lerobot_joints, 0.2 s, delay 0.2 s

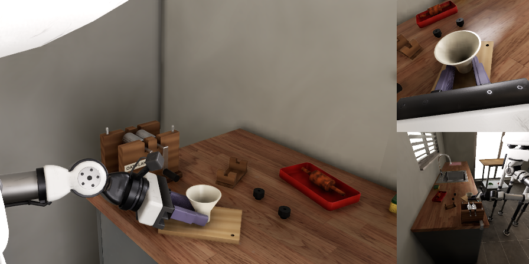R joints -80 78 101 126 78 25 31, 701 -81 836, 45 -79 -41, -87 -49 -1, 34. Torso joints 550. Base. Camera 102 -248 1261, 89 26 -38, 30 -95 5
{"j1.pos": -80.0, "j2.pos": 78.3, "j3.pos": 101.4, "j4.pos": 126.4, "j5.pos": 78.4, "j6.pos": 25.4, "j7.pos": 31.4, "grip.pos": 31, "t1.pos": 549.5, "forward.pos": 0.0, "left.pos": 0.0, "turn_left.pos": 0.0}

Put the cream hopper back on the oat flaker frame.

{"j1.pos": -79.9, "j2.pos": 78.7, "j3.pos": 100.9, "j4.pos": 126.7, "j5.pos": 78.2, "j6.pos": 25.5, "j7.pos": 30.9, "grip.pos": 0, "t1.pos": 549.6, "forward.pos": 0.0, "left.pos": 0.1, "turn_left.pos": 0.0}
